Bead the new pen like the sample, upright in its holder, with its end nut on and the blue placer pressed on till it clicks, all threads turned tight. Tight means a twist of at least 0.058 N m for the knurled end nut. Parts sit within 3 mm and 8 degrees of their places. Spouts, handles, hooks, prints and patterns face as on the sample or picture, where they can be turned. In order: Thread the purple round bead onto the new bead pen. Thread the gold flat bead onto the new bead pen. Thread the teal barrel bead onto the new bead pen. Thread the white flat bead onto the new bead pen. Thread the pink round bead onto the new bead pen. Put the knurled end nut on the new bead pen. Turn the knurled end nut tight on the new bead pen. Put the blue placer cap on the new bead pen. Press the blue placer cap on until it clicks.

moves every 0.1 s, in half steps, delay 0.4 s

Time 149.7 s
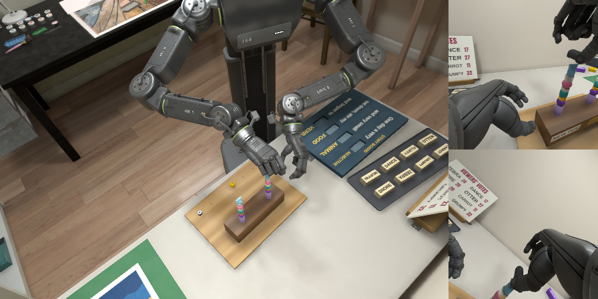C550 R514675369531588465557453433017t514519591i514560592m505537562r492534555l482533550e423653439 L524701387453574452432505574034t512484604i520437605m505438605r492466556l482467550e593663463

Rt531521500i500526506m498509527r499499513l500499505
Rt540537490i504546500m497545543r497521540l497505524
Rt531548478i506547491m498582524r494565539l489535537
Rt506550471i507533484m500581495r494582514l481562520
Rt492535478i506515488r496563490l486562497
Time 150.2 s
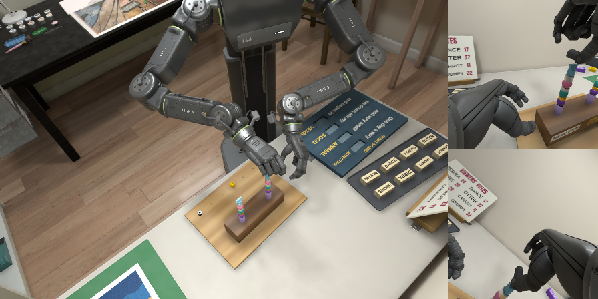C550 R514675369531588465557453433016t520522592i514564594m505537566r492533556l482533550e423653439 L524701387453574452432505574034t512484604i520437605m505438605r492466556l482467550e593663463

Rt489517489i504506494m501517486r499528485l497535488
Rt492505499i502503497m501505495r500510492l500512491
R501500503t496502501r500505496l502504496
R502512501m500501499r500504497l501504497
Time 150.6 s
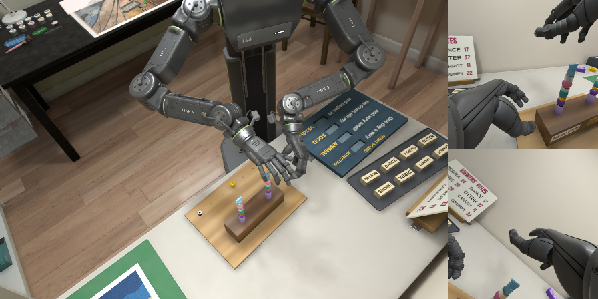C550 R514675369531588465557453433026t555582565i521618584m503623591r485610592l465588583e423653439 L524701387453574452432505574034t512484604i520437605m505438605r492466556l482467550e593663463

R502528501t499501499r500502498l501502498
R500550500t500501499l500501499
R500566500r500502498
R499574502r500502497l500501499
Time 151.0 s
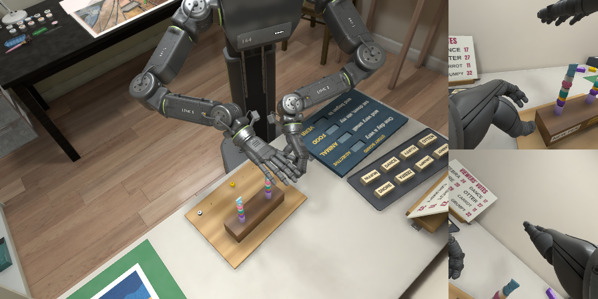C550 R514675369531588465557453433025t547586563i523621581m504628586r485620584l466601573e423653439 L524701387453574452432505574034t512484604i520437605m505438605r492466556l482467550e593663463

R501572503t501500500
R501558503
R501542503
R501526503
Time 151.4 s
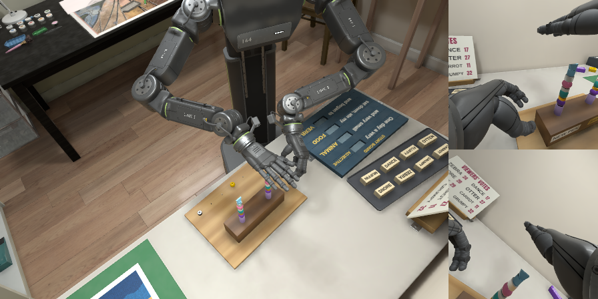C550 R514686368531588465557453433025t547587562i523621581m504629586r485621583l467603572e424658441 L524701387453574452432505574034t512484604i520437605m505438605r492466556l482467550e593663463

R501522503t499500500
R501516503
R501516503t498501500
hold
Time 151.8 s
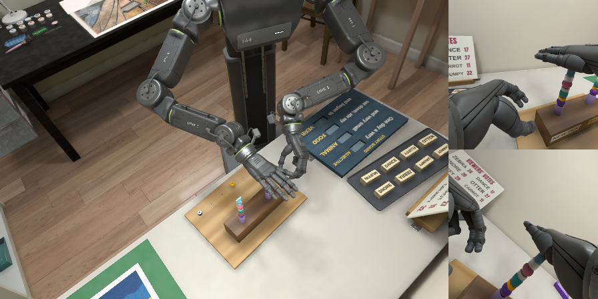C550 R514694368531588465557453433025t549587562i523621581m504629586r485620585l467603571e425662442 L524701387453574452432505574034t512484604i520437605m505438605r492466556l482467550e593663463

hold
R500514500t499500500
hold
hold
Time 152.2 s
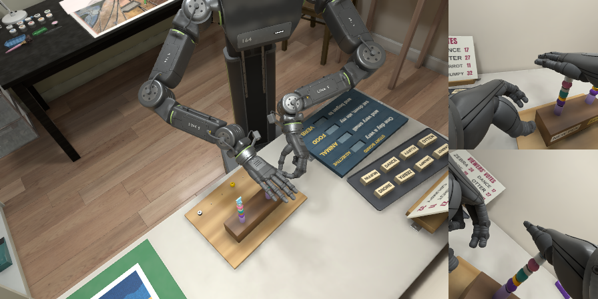C550 R514695369531588465557453433025t547587562i523621581m504629586r485620585l467603571e425663442 L524700387453574452432505574034t512484604i520437605m505438605r492466556l482467550e593663463

R500518500t501500500
R500524500
R500526500
R500528500
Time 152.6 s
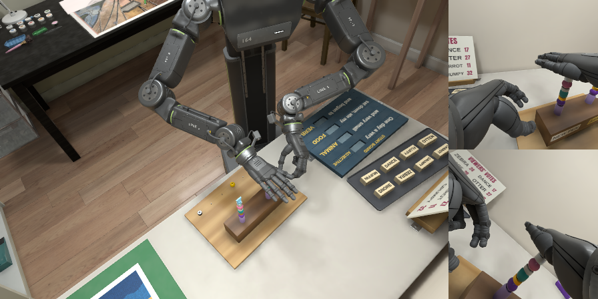C550 R514696369531589465558454433025t546587562i523621581m504629586r485620585l467603571e425663442 L524700387453574452432505574034t512484604i520437605m505438605r492466556l482467550e593663463

R500530500
hold
R498532499
R499530497
R499522497
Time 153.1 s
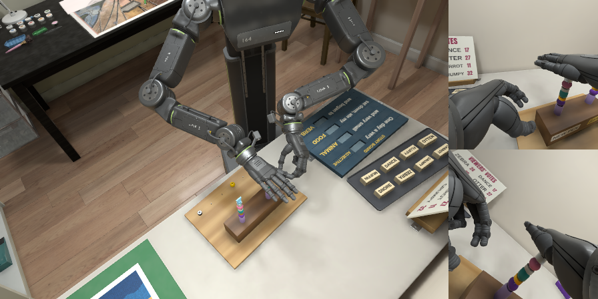C550 R514696369531589465558454433025t547587562i523621581m504629586r485620585l467603571e426663442 L524700388453574452432505574034t512484604i520437605m505438605r492466556l482467550e593663463

R501512498
R501500498
R500488500
R499470502
R497452505496500498500e489478495
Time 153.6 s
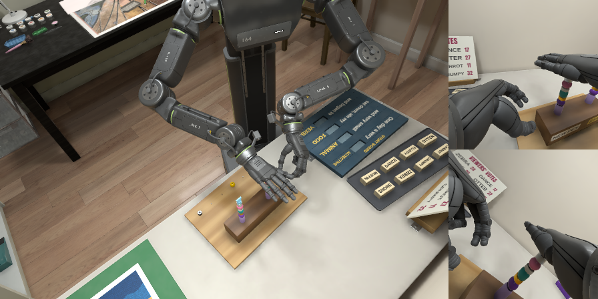C550 R514696369530589466558454433025t547587562i523621581m504629586r485620585l467603571e426662442 L524701387453574452432505574034t512484604i520437605m505438605r492466556l482467550e593663463

R489438519e474468499
R474434536
R459442553
R451450565
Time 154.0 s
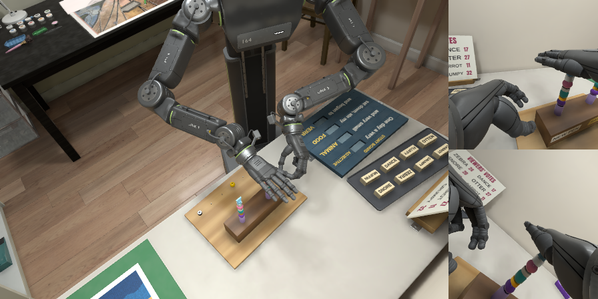C550 R513691368531588465558453433025t547587562i523621581m504629586r485620585l467603571e425661442 L524701387453574452432505574034t512484604i520437605m505438605r492466556l482467550e593663463

R455462562
R462472553
R475482534
R485490522
